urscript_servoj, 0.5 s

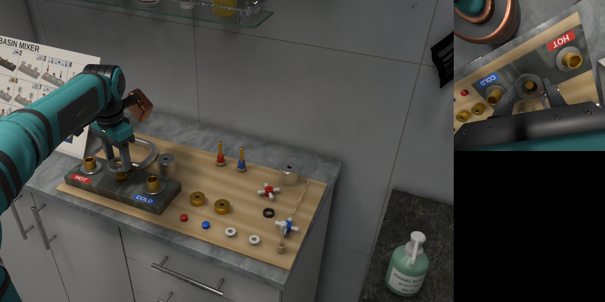R joints -4 -10 111 0 79 33, 551 36 96, 0 0 -100, 48 88 0, 54. Base. Camera -285 -425 779, 80 17 -58, 20 -98 -1
servoj([-0.0723, -0.1728, 1.9398, 0.0006, 1.3706, 0.5692])
rq_move(129)
set_base([0.000, 0.000, 0.0000])

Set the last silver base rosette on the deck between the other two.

servoj([-0.0724, -0.1634, 2.0026, 0.0006, 1.2978, 0.5693])
rq_move(152)
